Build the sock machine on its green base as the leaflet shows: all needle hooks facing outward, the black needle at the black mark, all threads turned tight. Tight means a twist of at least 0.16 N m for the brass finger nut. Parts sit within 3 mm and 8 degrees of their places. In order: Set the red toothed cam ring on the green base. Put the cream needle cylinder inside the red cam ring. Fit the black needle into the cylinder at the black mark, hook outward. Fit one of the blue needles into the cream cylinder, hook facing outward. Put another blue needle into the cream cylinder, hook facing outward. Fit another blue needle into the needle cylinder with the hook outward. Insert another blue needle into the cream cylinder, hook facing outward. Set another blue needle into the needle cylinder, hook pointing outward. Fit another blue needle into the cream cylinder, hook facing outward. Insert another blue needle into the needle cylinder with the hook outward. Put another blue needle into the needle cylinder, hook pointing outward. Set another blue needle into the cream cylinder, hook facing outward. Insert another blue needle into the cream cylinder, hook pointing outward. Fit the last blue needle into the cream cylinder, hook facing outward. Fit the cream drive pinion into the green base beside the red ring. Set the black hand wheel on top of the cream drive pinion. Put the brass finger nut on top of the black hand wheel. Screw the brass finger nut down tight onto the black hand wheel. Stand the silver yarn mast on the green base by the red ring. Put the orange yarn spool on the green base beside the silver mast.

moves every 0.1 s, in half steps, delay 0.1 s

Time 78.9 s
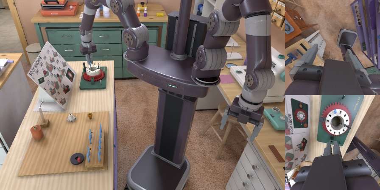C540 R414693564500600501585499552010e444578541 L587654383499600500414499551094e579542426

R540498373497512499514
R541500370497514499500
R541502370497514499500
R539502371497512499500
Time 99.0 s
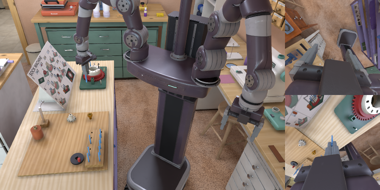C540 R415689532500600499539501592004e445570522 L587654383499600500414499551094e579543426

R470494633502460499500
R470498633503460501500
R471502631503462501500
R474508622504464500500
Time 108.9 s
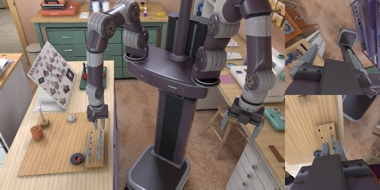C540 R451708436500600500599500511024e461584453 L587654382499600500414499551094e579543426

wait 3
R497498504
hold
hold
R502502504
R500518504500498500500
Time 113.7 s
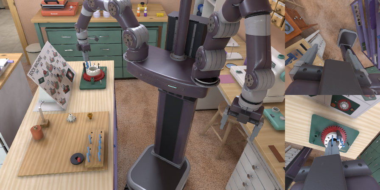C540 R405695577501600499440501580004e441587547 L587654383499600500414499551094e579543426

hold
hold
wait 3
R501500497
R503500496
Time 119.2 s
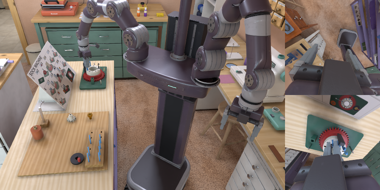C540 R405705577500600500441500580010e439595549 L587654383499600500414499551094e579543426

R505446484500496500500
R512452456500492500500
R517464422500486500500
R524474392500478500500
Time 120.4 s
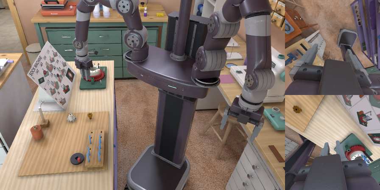C540 R418692517500600501413499550024e443571515 L587654383499600500414499551094e579543426

R532506366497472499500
R533506368497474499500
R533506368496474500500
R533508368496474500500
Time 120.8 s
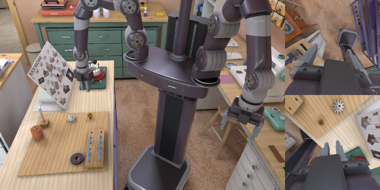C540 R424693490500600502405499532024e444570496 L587654383499600500414499551094e579543426

R533508368497472499500
R533510368497472499500
R533512368496474500500
R533514368496474500500
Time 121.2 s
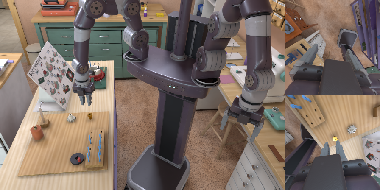C540 R431696462499600502401499513024e449572477 L587654382499600500414499551094e579543426

R533518370496474497500
R533524372496474497500
R528532390497478499500
R521538416497482499500
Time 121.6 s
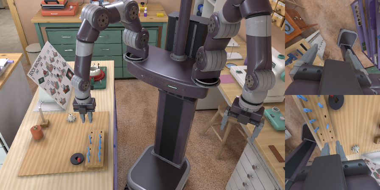C540 R437700435500600501400500495024e454579459 L587654382499600500414499552094e579543426

R514538451
R506532481496496500500
R501520497
R499510503
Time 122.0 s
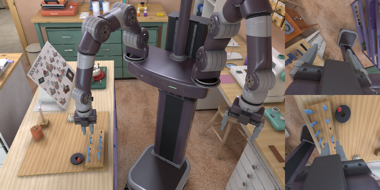C540 R439707426500600501401500488024e456587451 L587654382499600500414499552094e579543426

hold
hold
hold
R501498502
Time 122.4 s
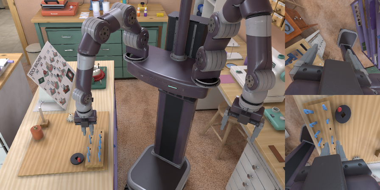C540 R439708426500600500401500488024e456588451 L587654382499600500414499551094e579543426

hold
hold
R500498504
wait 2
R501502502
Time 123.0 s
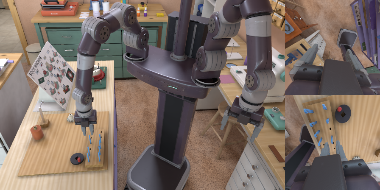C540 R439708427500600500401500488024e456588451 L587654382499600500414499551094e579543426

R501516502
R504532503
R504534503
R501526502500500500500
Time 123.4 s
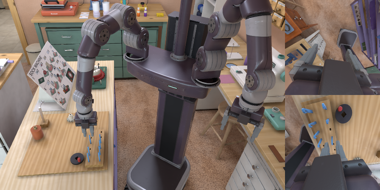C540 R439712427500600500401500488024e455591450 L587654382499600500414499551094e579543426

R499514503
R501504502500500500476
R501498502
hold
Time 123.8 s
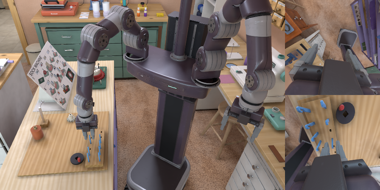C540 R439716427500600500401500488015e454595449 L587654382499600500414499551094e579543426

hold
hold
R499490503
R499478503
R501466502
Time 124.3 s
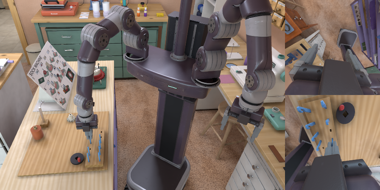C540 R439715427500600500401500488004e455594449 L587654382499600500414499551094e579543426

R500456504500502500500
R495450527500518500500
R489450555500538500500
R482458585500560500500
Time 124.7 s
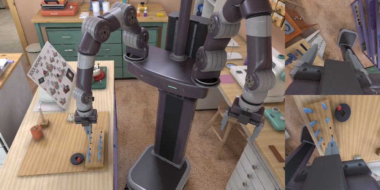C540 R439706429499600500400499494004e456586453 L587654382499600500414499551094e579543426

R477464607501574497500
R473472616501582497500
R474476618502584499500
R475480620503584501500
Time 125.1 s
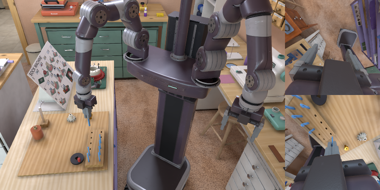C540 R435698449500600499409501542004e452576466 L587654383499600500414499551094e579543426

R476482619503584501500
R477482621502584499500
R475484622502584499500
R475486620502584499500
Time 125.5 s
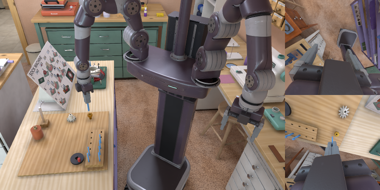C540 R430694473500600499450501587004e447571482 L587654382499600500414499551094e579543426

R475486620504584500500
R475488622504584500500
R475488622502584499500
R475488622502584499500
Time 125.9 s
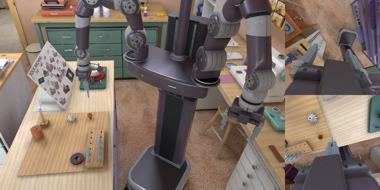C540 R424692497500600499508501600004e445568500 L587654383499600500414499551094e579543426

R477490621502584499500
R476490619504586500500
R476490619504584500500
R476492619503584501500
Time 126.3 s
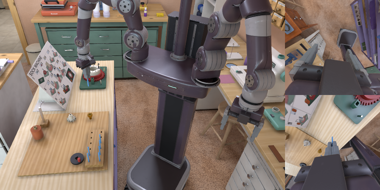C540 R419689522500600499564501576004e445568516 L587654383499600500414499551094e579543426

R477494621502586499500
R475496622502586499500
R475498620503584501500
R476504617503582501500
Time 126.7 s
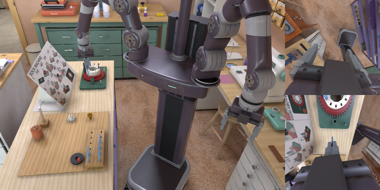C540 R414688547500600499597500525004e445571530 L587654383499600500414499551094e579543426

R478510614503580501500
R483520591503566501500
R487528564503548501500
R493530535503526501500
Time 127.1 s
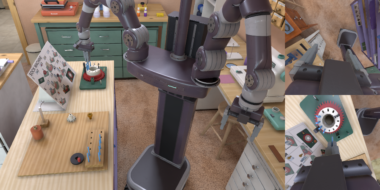C540 R410690569500600499596500471004e444579543 L587654383499600500414499551094e579543426

R497528513
R500516500
hold
R502498499500500500500
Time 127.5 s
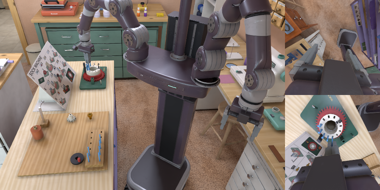C540 R409696574500600500592500460004e442585546 L587654383499600500414499551094e579543426

hold
hold
hold
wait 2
R500498496
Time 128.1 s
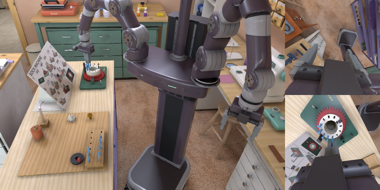C540 R409696574500600500592500460004e442585546 L587654383499600500414499551094e579543426

hold
hold
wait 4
R502500499
R504502498
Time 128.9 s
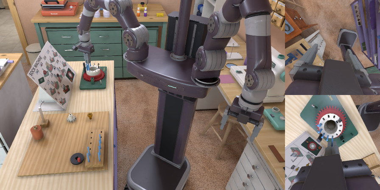C540 R409696573500600500592500460004e442585546 L587654383499600500414499551094e579543426

R504504498
R502506499
R500508500
R502510499
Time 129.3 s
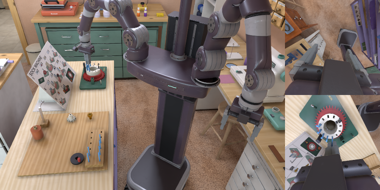C540 R409697573500600500592500460004e442585546 L587654383499600500414499551094e579543426

R502510499
R502510499
R502508499
R502508499
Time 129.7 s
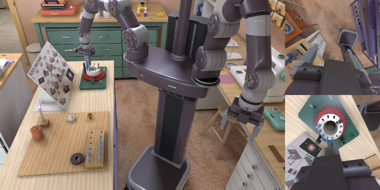C540 R409700573500600500592500460004e441587547 L587654383499600500414499551094e579543426

R502508499
R501510497
R501510497
R502508499
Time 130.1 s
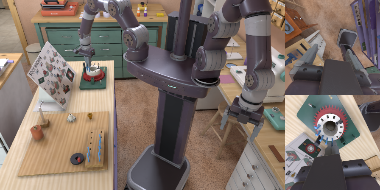C540 R409702573500600500592500460004e441589547 L587654383499600500414499551094e579543426

R500508500
R500508500
R502510499
R502510499
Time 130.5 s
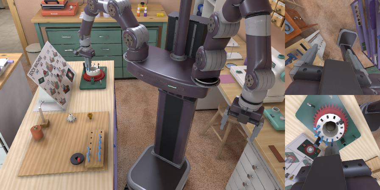C540 R409704573500600500592500460004e440591547 L587654383499600500414499551094e579543426

R502508499
R502508499
R502510499
R501510497
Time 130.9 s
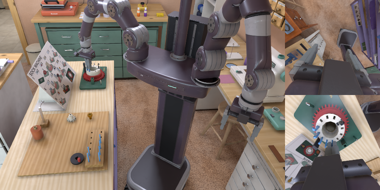C540 R409706573500600500592500460004e440593548 L587654383499600500414499551094e579543426

R501506497
hold
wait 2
R500500500500500500500
hold
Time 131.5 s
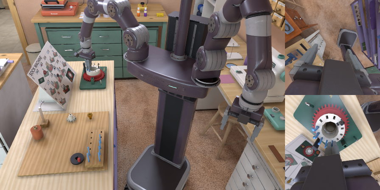C540 R409707573500600500592500460004e439593548 L587654383499600500414499551094e579543426

hold
hold
R502498499
hold
hold
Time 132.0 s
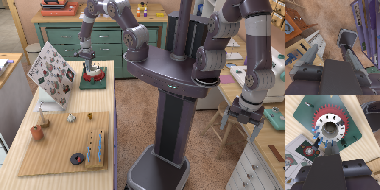C540 R409707573500600500592500460004e440593548 L587654383499600500414499551094e579543426

hold
R500498500500500500510
R500498500500500500506
hold
hold
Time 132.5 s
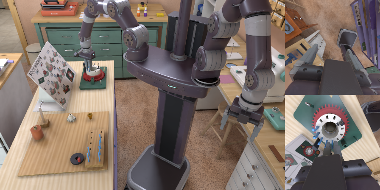C540 R409707573500600500592500460010e440593548 L587654383499600500414499551094e579543426

hold
R501492497
R501484497
R502468499
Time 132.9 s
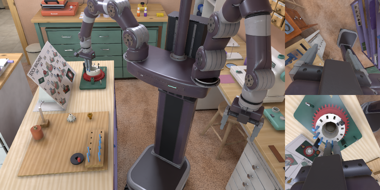C540 R409706573500600500592500460010e440593548 L587654383499600500414499551094e579543426

R504456494
R510452471500496500500
R518458442500494500500
R527468411499490498500
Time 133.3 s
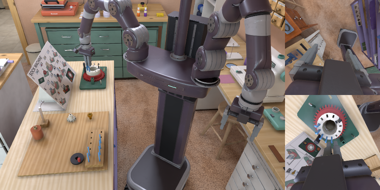C540 R409699571500600500592501461010e441586545 L587654383499600500414499551094e579543426

R534478385499488498500
R540486373499486498500
R541492370497486499500
R539496371498488501500
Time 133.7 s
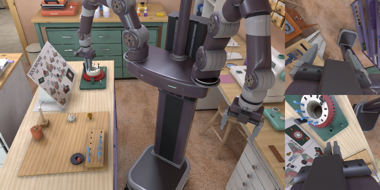C540 R416694549500600501595500469010e443575533 L587654383499600500414499551094e579543426

R540498373497488499514
R541500370497486499500
R541502370497486499500
R541502370497486499500
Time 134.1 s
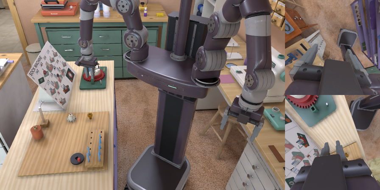C540 R424693523500600501597500478024e444570517 L587654383499600500414499551094e579543426

R541502370497486499500
R541504370497488499500
R541506370497488499500
R542506372497486499500
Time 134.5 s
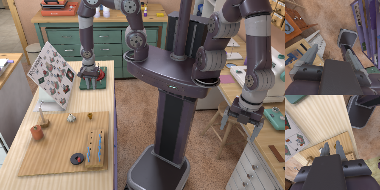C540 R431694496500600501599500487024e446569497 L587654383499600500414499551094e579543426

R542508372497486499500
R541508370497486499500e538512405
R541510370497486499500e546518412 Le500502504
R541512370497488499500
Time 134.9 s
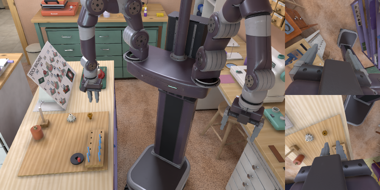C540 R440696469500600501600500497024e451571476 L587654383499600500414499551094e579543426

R542514372497488499500
R541520375497486499500
R538526383497486499500
R532534406497490499500
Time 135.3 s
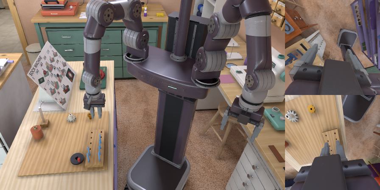C540 R447699443499600502600500507024e460576459 L587654382499600500414499552094e579543427

R523538437496494497500
R512534470
R503526492
R500516500
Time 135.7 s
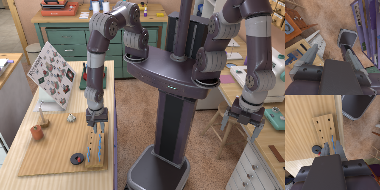C540 R452706428500600501599500512024e463584449 L587654382499600500414499552094e579543427

R499506503498500501500
hold
R501498502
hold
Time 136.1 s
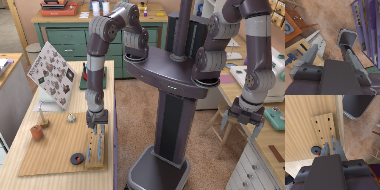C540 R452708428500600501599500512024e463586449 L587654382499600500414499551094e579543427

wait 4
R499500503
R498500505
hold
R499498503
